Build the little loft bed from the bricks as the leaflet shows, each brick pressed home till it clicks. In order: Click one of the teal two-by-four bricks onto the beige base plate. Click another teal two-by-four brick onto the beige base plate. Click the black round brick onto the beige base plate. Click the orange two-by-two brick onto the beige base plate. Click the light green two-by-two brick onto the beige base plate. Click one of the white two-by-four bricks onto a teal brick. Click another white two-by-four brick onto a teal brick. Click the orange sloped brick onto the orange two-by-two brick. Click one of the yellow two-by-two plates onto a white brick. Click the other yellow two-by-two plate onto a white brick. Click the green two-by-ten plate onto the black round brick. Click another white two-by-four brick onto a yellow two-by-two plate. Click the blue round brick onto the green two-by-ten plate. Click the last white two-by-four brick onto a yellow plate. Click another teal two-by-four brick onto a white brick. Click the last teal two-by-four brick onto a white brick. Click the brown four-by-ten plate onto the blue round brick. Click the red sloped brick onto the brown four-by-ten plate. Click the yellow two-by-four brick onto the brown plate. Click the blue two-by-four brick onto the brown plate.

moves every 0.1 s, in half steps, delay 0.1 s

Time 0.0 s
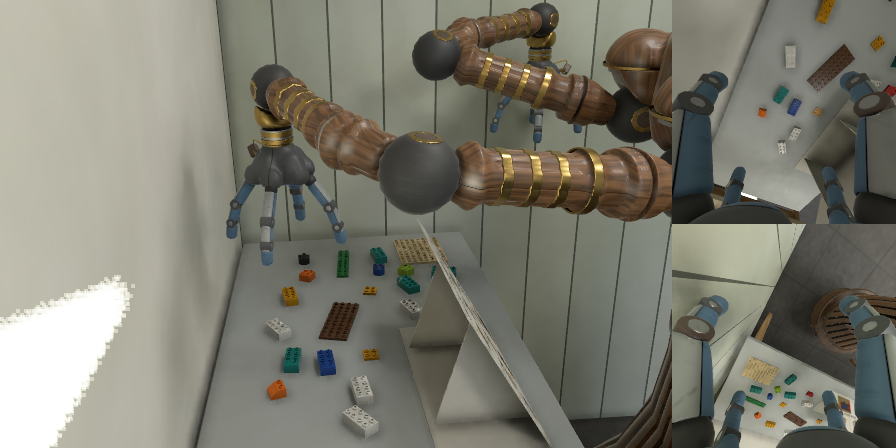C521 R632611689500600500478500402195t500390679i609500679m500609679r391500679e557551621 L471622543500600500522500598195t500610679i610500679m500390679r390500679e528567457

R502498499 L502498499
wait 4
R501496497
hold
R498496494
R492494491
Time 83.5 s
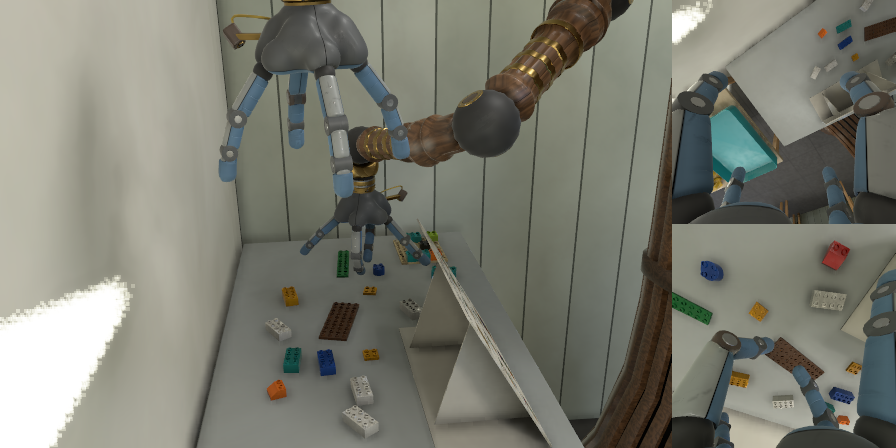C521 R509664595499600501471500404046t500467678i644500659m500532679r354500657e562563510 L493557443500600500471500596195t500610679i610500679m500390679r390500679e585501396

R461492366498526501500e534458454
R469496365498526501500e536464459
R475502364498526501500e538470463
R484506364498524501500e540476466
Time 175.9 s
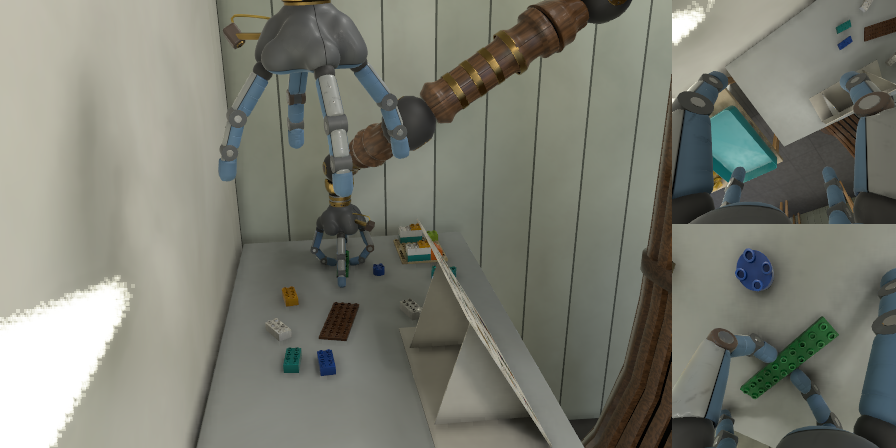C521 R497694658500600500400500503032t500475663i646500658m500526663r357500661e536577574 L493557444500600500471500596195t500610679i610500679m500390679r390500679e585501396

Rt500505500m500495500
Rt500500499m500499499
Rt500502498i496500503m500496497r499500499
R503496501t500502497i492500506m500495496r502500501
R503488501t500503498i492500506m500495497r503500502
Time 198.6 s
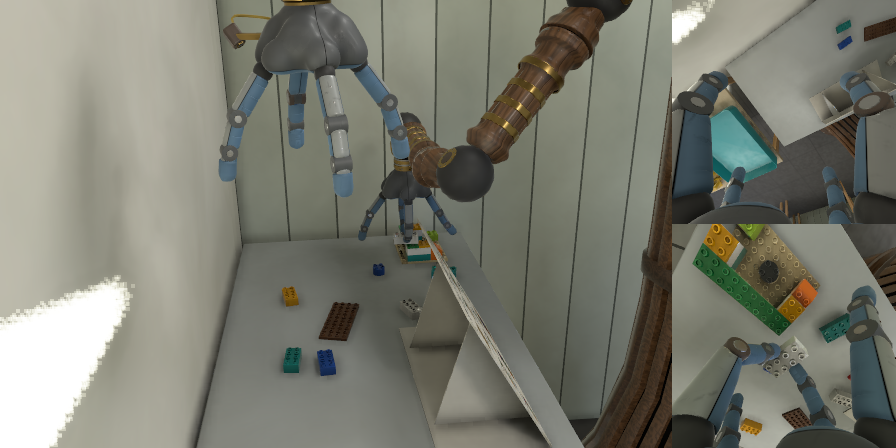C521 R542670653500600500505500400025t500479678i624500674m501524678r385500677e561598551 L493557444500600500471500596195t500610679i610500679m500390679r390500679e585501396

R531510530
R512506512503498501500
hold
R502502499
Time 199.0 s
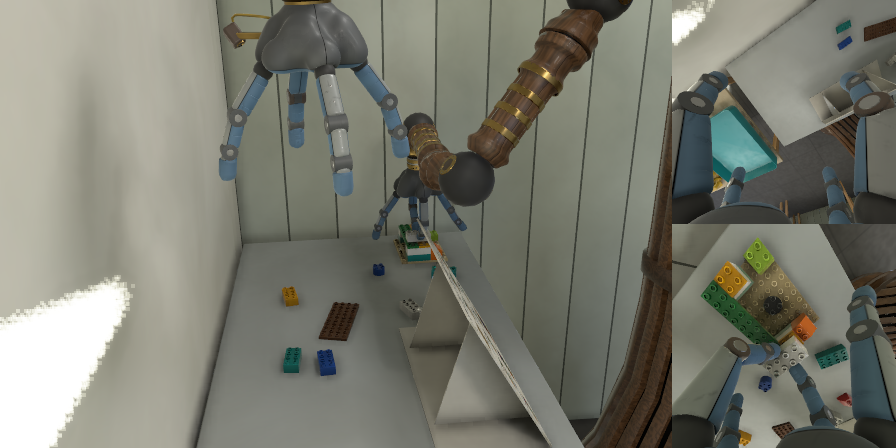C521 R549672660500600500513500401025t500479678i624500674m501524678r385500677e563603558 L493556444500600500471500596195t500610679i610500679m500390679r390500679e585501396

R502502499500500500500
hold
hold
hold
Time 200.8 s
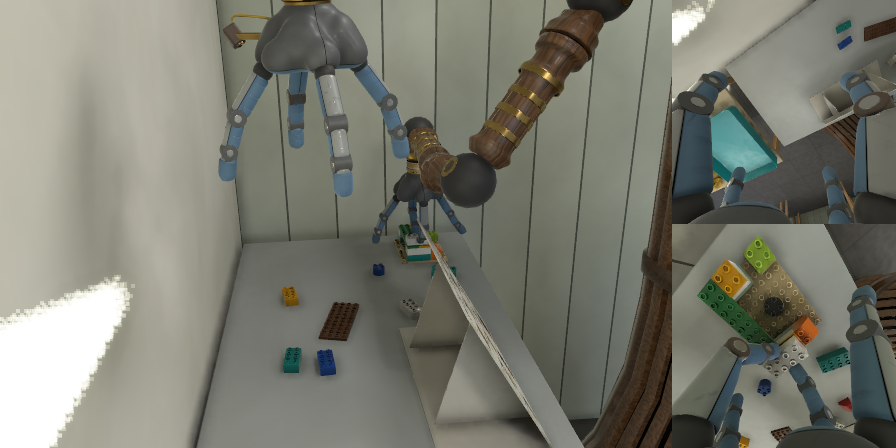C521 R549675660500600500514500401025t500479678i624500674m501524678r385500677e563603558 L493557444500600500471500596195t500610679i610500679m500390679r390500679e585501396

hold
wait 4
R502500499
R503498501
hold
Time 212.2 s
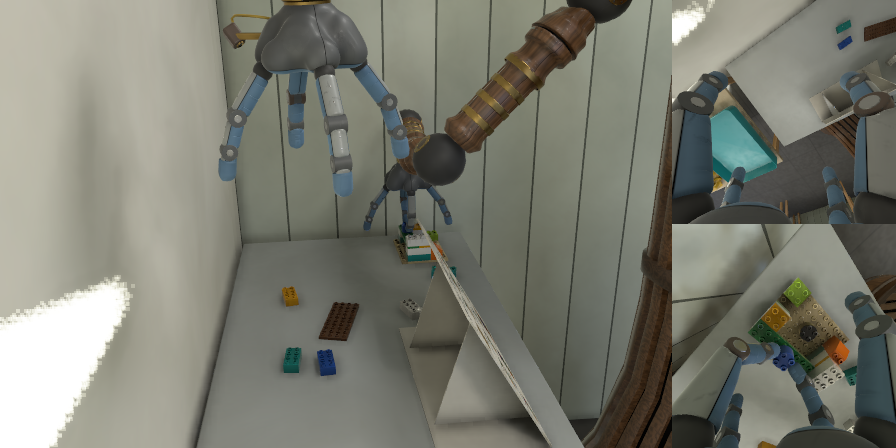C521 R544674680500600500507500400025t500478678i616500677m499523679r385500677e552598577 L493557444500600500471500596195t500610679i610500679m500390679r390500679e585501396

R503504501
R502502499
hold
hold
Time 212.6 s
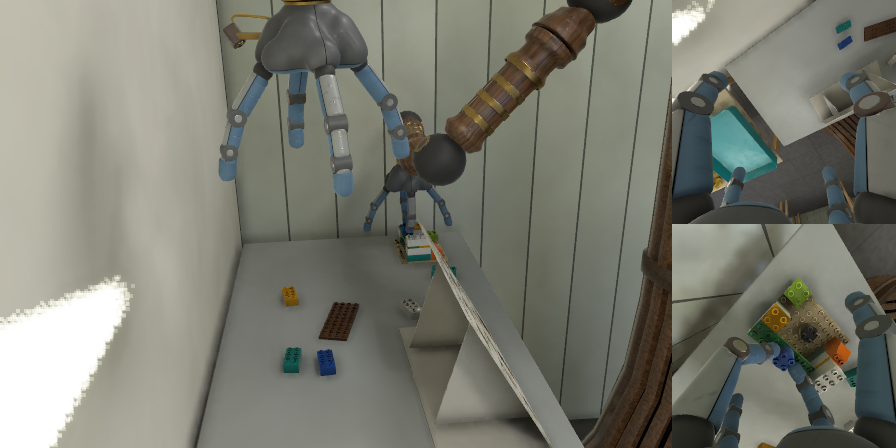C521 R544675680500600500507500400025t500478678i616500677m500523678r385500677e552598577 L493557444500600500471500596195t500610679i610500679m500390679r390500679e585501396

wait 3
R502508499
R502512499
R503516501
R503520501
R502524499
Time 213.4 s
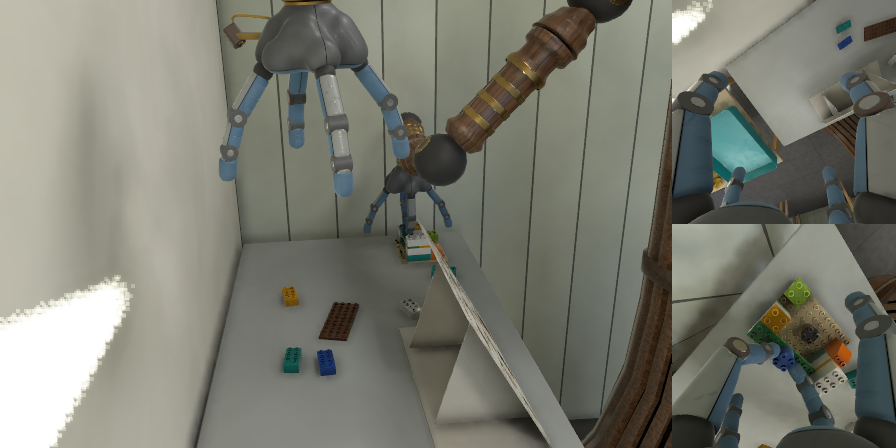C521 R544676680500600500507500400025t500479678i616500677m500523678r385500677e552598577 L493557443500600500471500596195t500610679i610500679m500390679r390500679e585501396

R502526499
R502526499m500471483
hold
hold
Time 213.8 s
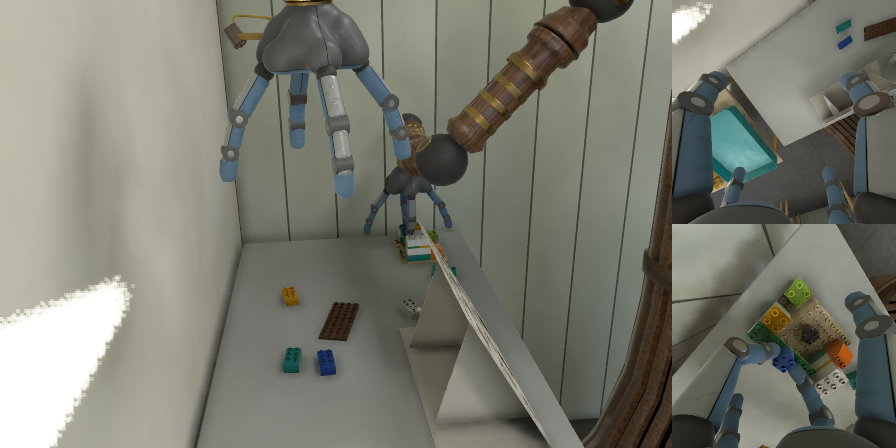C521 R544676680500600501507501400024t500479678i616500677m500522677r385500677e552598577 L493557443500600500471500596195t500610679i610500679m500390679r390500679e585501396

R503514501t500510495m500485493
R503504501t500499500m500499500
R503502501m500501500
R503500501t500499500m500501500
R502492499t500498500m500501500e504502498
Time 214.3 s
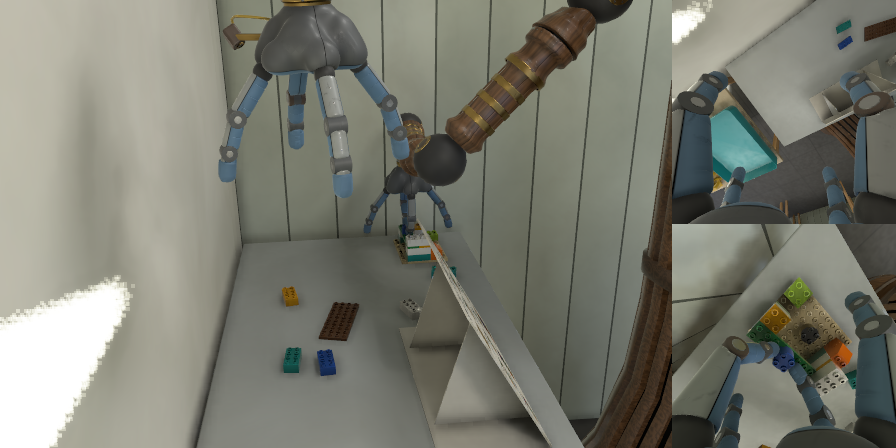C521 R544676680500600500507500400028t500477678i616500677m500524678r385500677e552598577 L493557444500600500471500596195t500610679i610500679m500390679r390500679e585502396

R502484499t500497500i502500499m500501500r498500499
R502474499t500490500i514500493m500508500r487500493
R502468499t500492500i517500491m500509500r483500491
R503474497i517500490m500506501r478500487
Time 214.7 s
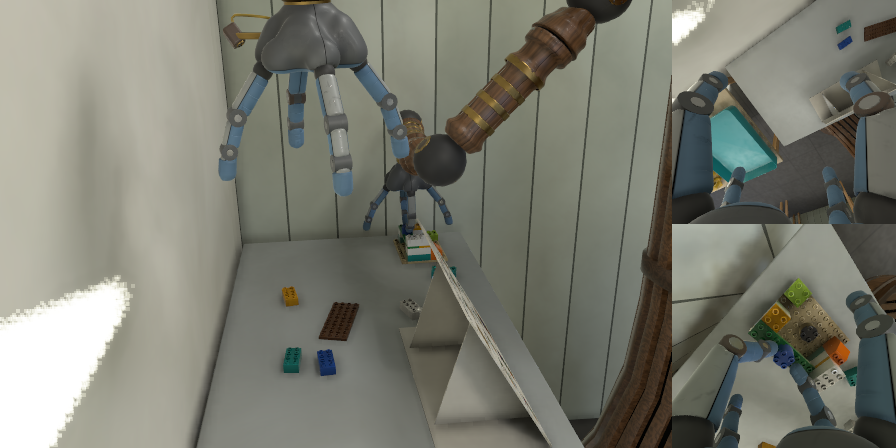C521 R544673680500600500507500400036t500472678i620500675m500527678r381500675e552598577 L493556444500600500471500596195t500610679i610500679m500390679r390500679e585501396

R506484493t500498500i516500489r483500489
R511486482500498500500i513500490r488500491
R517484466r494500495
R524484436i503500497r496500497
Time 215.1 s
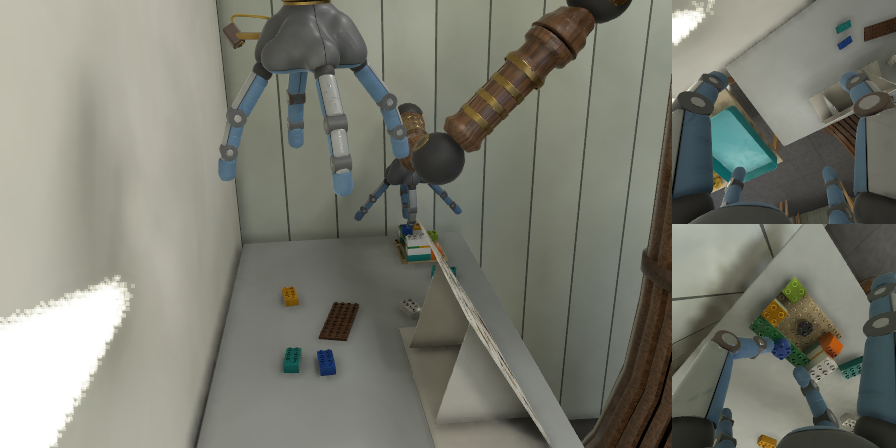C521 R545669678500600500507500400048t500466678i642500661m500533679r358500661e551597575 L493557444500600500471500596195t500610679i610500679m500390679r390500679e585501396

R526486409500504500500i503500497e523498410
R518490395500514500500i504500496e520486396
R504492393498524501500r499500499e510468397
R486494398497530499500e500454403
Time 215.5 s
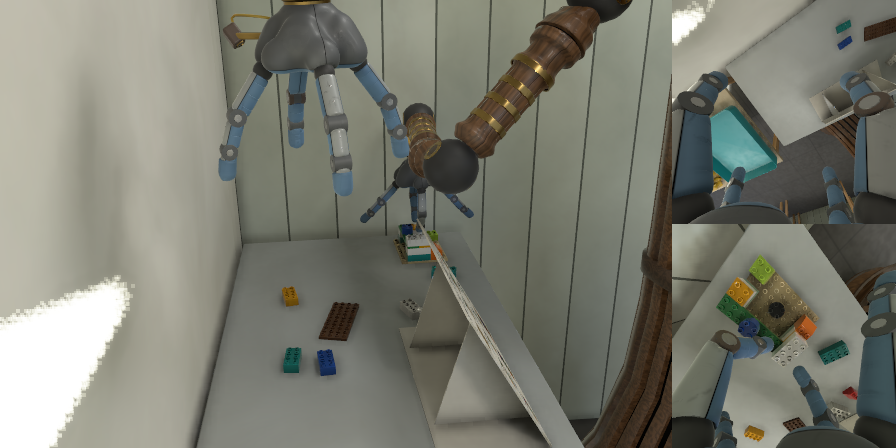C521 R549666661499600501503501400048t500466678i642500661m500533679r356500659e555596556 L493556444500600500471500596195t500610679i610500679m500390679r390500679e585501396

R475498406497534499500e496444414
R465502415497538499500e494440424
R460506422497538499500e492442435
R455510426499536498500e494444443
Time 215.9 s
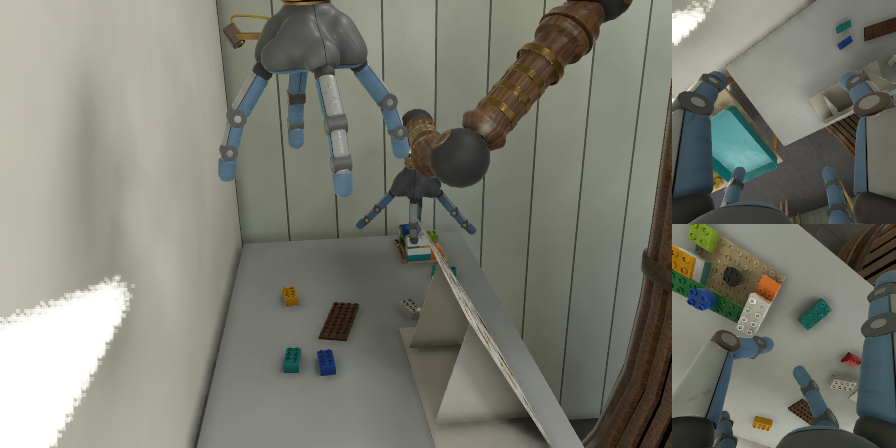C521 R544666640499600501477501403048t500466678i643500661m500533679r356500659e555584537 L493557443500600500471500596195t500610679i610500679m500390679r390500679e585501396

R451514428499536498500e496444449
R451520428499536498500e499448454
R453524427500536500500e502452457
R457526425500536500500e504456461
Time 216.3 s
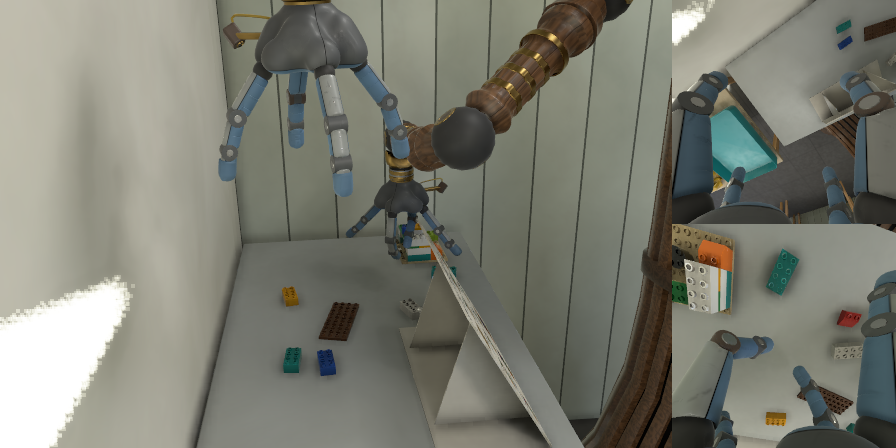C521 R534669623500600501451501413048t500466678i643500661m500533679r356500659e555572525 L493557443500600500471500596195t500610679i610500679m500390679r390500679e585501396

R466526425500536500500e507458462
R483522429500536500500e509460463
R501518429498534501500e516464462
R526514431498534501500e524464456
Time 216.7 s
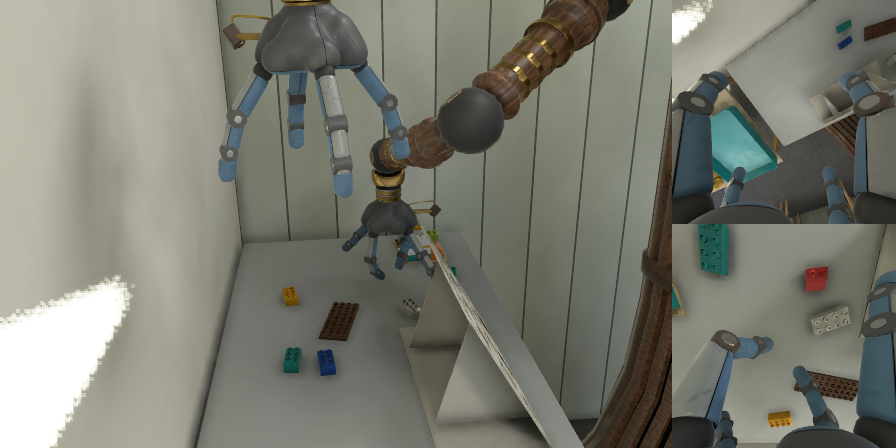C521 R526675607500600501428501430048t500466678i643500661m500533679r356500659e556563516 L493557443500600500471500596195t500610679i610500679m500390679r390500679e585501396

R546510433500534500500e529464454
R547508445500528500500e526472462
R541510464500518500500
R524508485500508500500
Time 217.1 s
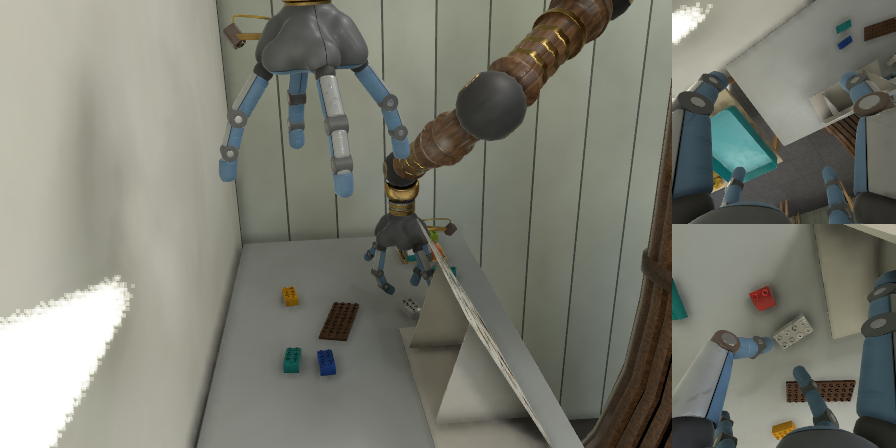C521 R534677592500600501413500450048t500466678i643500661m500533679r356500659e563556506 L493557443500600500471500596195t500610679i610500679m500390679r390500679e585501396

R509506496
R503504501497500499500
hold
hold
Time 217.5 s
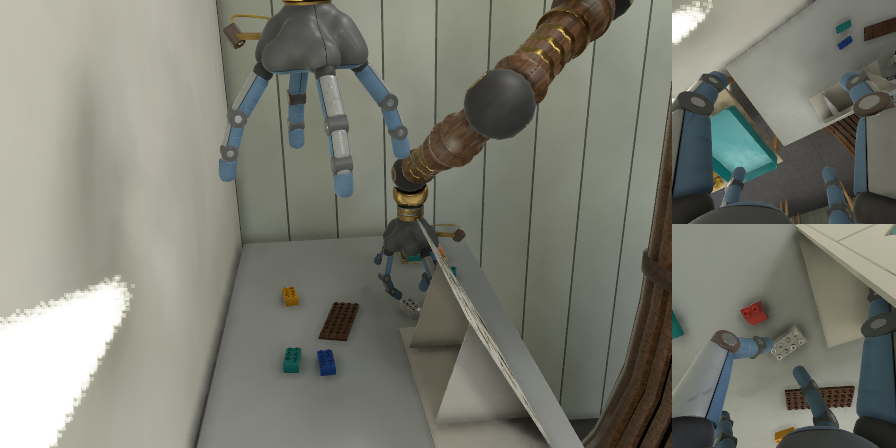C521 R537679590500600501411500454048t500466678i643500661m500533679r356500659e564555505 L493557443500600500471500596195t500610679i610500679m500390679r390500679e585501396

R501500502500500500500
hold
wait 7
R502500504
hold
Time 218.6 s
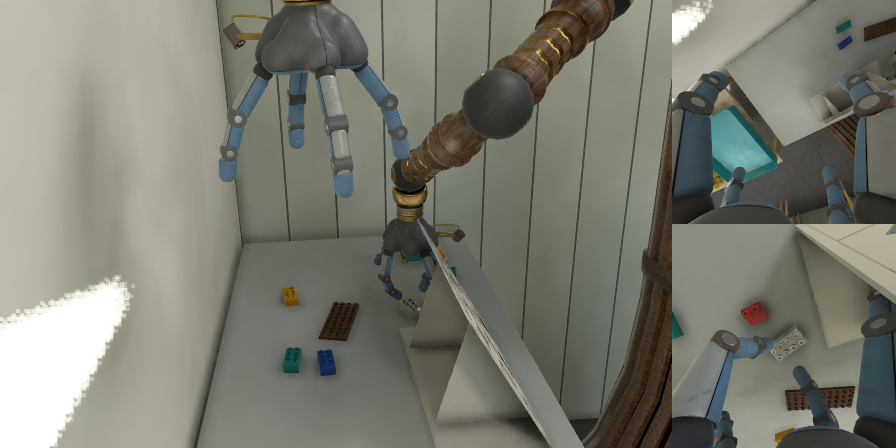C521 R537679590500600500411500454048t500466678i643500661m500533679r356500659e564555505 L493557443500600500471500596195t500610679i610500679m500390679r390500679e585501396

hold
hold
R501504502
R502512499
R502520499
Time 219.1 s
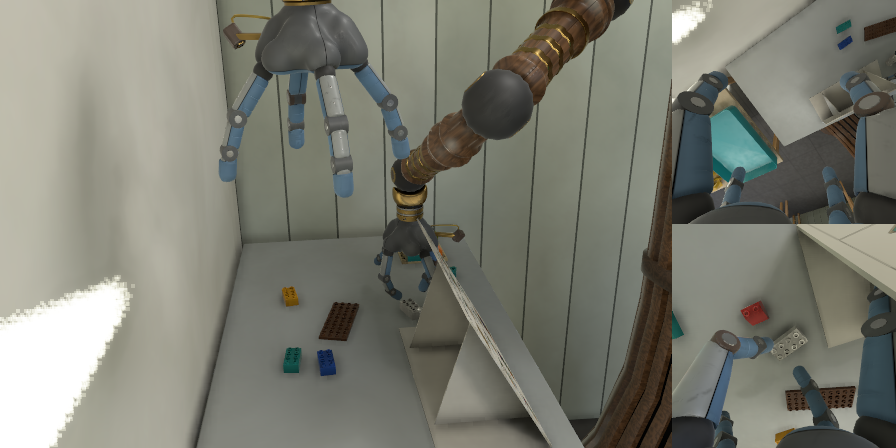C521 R537680590500600500411500454048t500466678i643500661m500533679r356500659e564555505 L493557443500600500471500596195t500610679i610500679m500390679r390500679e585501396

R503524501
R503526503
R503524501
R501518502
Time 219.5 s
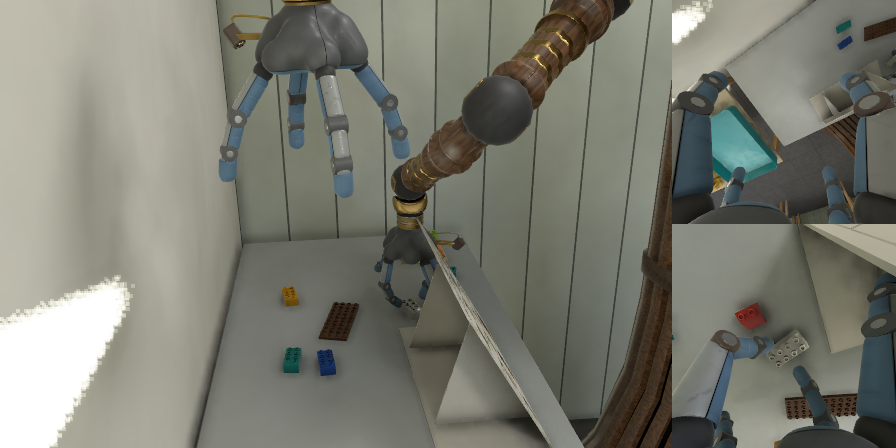C521 R537685590500600500411500454048t500466678i643500661m500533679r356500659e564558506 L493557443500600500471500596195t500610679i610500679m500390679r390500679e585501396

R501510502
R501504502
hold
hold
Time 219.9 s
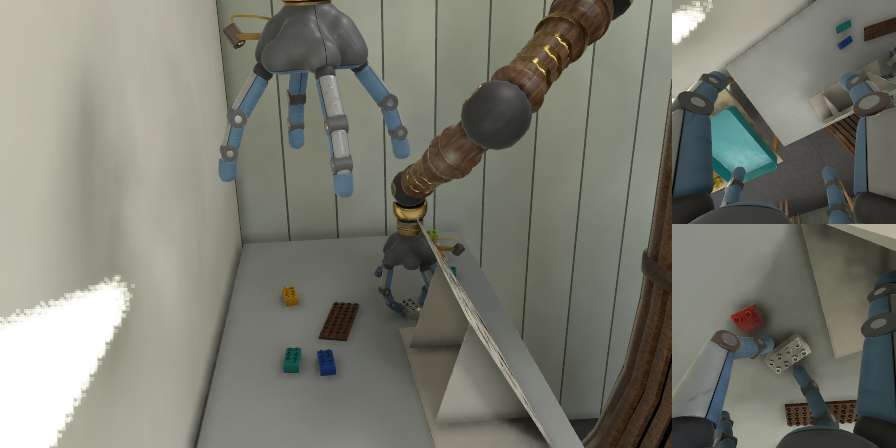C521 R537688589500600500411500454048t500466678i643500661m500533679r356500659e564560507 L493557443500600500471500596195t500610679i610500679m500390679r390500679e585501396

hold
Rt500504500i503500497m500495500
R501502502
Rt500504501m500495500
Rt500504501i504500496m500495500
Rt500505500m500495500
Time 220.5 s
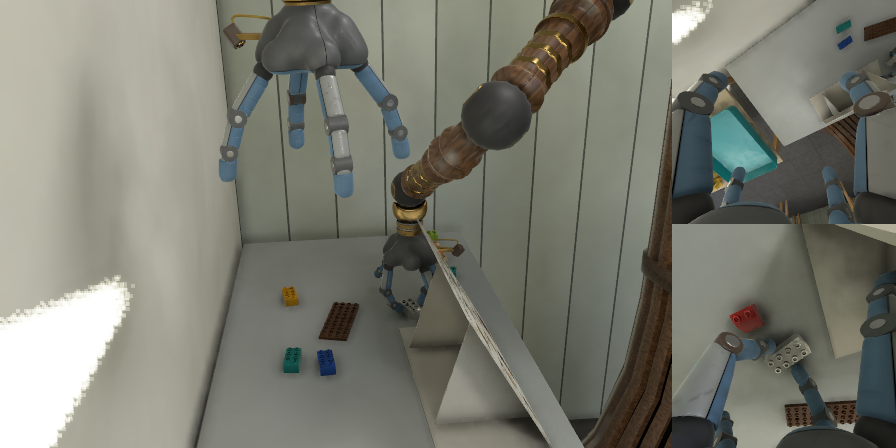C521 R537688590500600500411500454039t500470679i641500662m500529679r356500659e564560507 L493557443500600500471500596195t500610679i610500679m500390679r390500679e585501396

Rt500506500m500494500
Rt500506500m500494500
Rt500501500m500497500
Rt500508495i503500497m500488493r500500499
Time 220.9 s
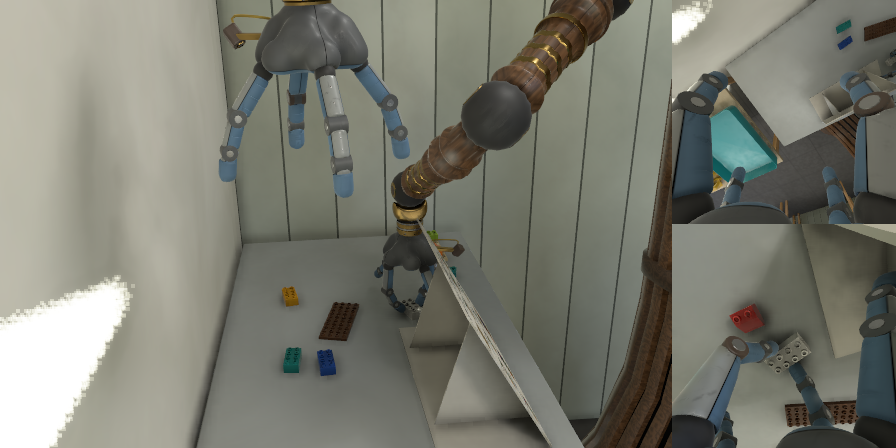C521 R537688590500600500411500454029t500476680i641500662m500524680r356500659e564560507 L493557443500600500471500596195t500610679i610500679m500390679r390500679e585501396

R503498501t500515491i499500500m500477486r504500503
R503492503t500521487i496500503m500470480r507500506
R501482502i495500504m500471482r507500505
R501468502i496500503r505500504
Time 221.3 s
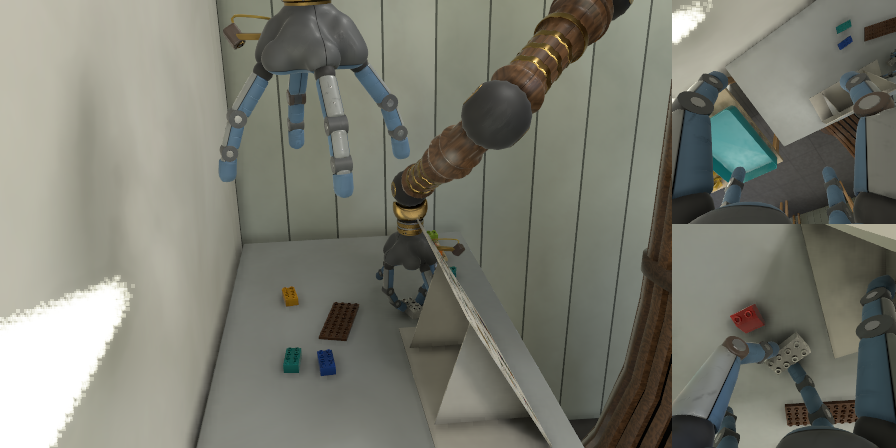C521 R537687590500600500411500454025t500477678i636500666m500522678r363500665e564560507 L493557443500600500471500596195t500610679i610500679m500390679r390500679e585501396

R501460502500502500500t500520489i497500502r505500503e498478492
R502464510500506500500r506500504
R505472520500510500500
R507468545500524500500i501500499r506500504
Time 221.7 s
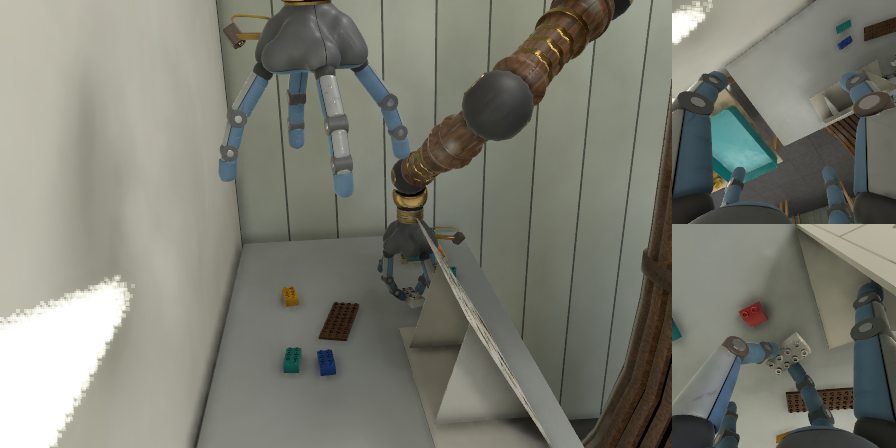C521 R537680590500600501410500455025t500477678i629500671m500522678r370500670e564555505 L493557443500600500471500596195t500610679i610500679m500390679r390500679e585501396

R507462567500538500500
R509464582498544501500
R510470584498544501500r501500500e434484563
R512474585499544498500e440492567
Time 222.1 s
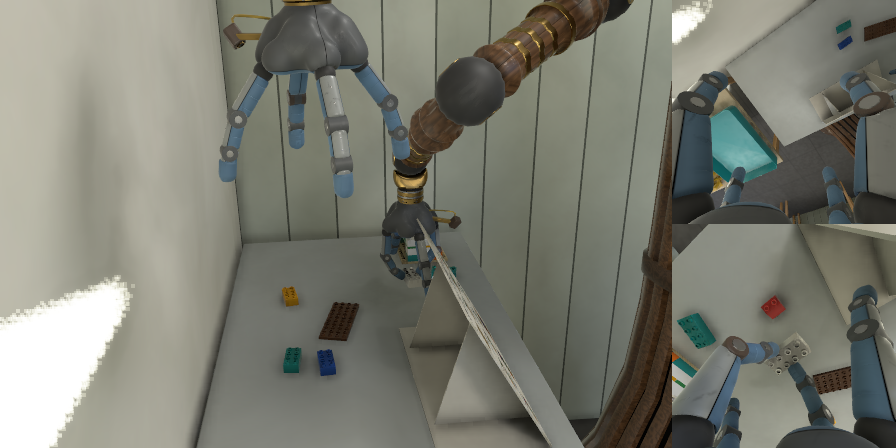C521 R538672603500600500402500479025t500477678i625500674m500522678r375500674e552550514 L493557443500600500471500596195t500610679i610500679m500390679r390500679e585501396

R512476585499544498500
R512480585500544500500i504500497r503500501
R511482587502544499500m499471482r504500502
R511486587502544499500r505500502
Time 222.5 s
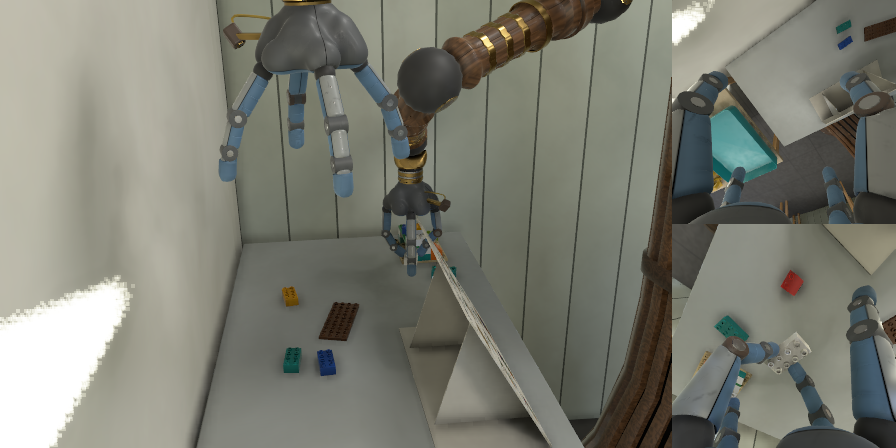C521 R540667621500600500401500513025t500477678i624500674m500522678r377500674e539548530 L493557443500600500471500596195t500610679i610500679m500390679r390500679e585501395

R511488587500544500500r505500502
R514488588500544500500e463498587
R513488586503544501500r503500501
R513492586503544501500
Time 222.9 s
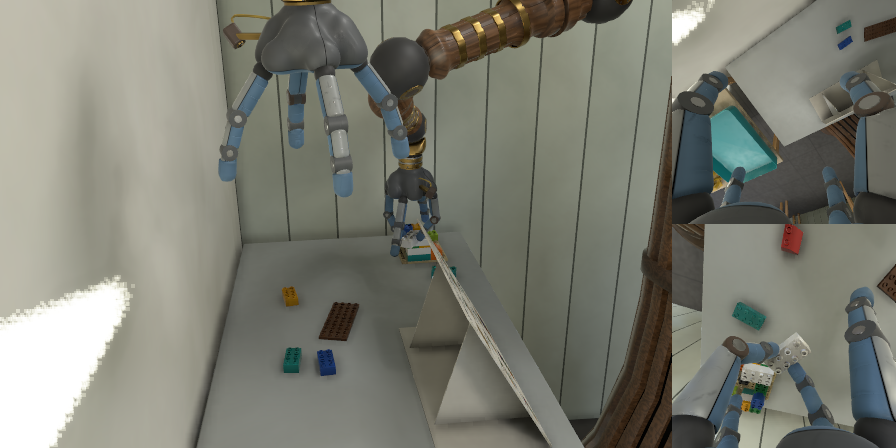C521 R543664641501600500411501546025t500477678i623500675m500522678r383500676e529546550 L493557444500600500471500596195t500610679i610500679m500390679r390500679e585501395

R511492587501544502500
R513494586500544500500
R512496585500544500500
R512500585502544499500e492498587
